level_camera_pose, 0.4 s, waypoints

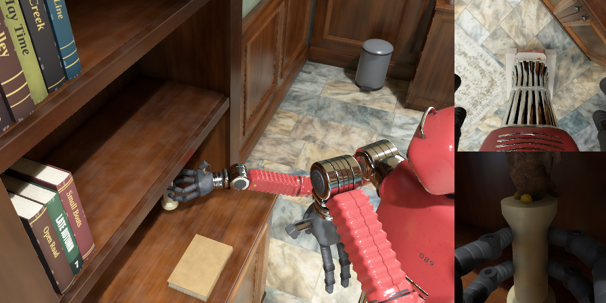R -197 1067 1054, -99 7 -12, -12 0 99, 27, tips 18 -21 146, 18 22 146, -18 22 146, -18 -22 146. L 196 787 565, 0 100 -1, -37 1 93, 126, tips 18 74 147, 18 -74 147, -18 -74 147, -18 74 147. Camera 2043, 0 65 76, 100 0 0
R451767514401507488488500599027t500500500i500500500m500500500r500500500 L549697391500600499463501593126t500500500i500500500m500500500r500500500

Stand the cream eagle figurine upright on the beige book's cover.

R469766478406508467467500594012t500530485i500459477m500459476r500541477
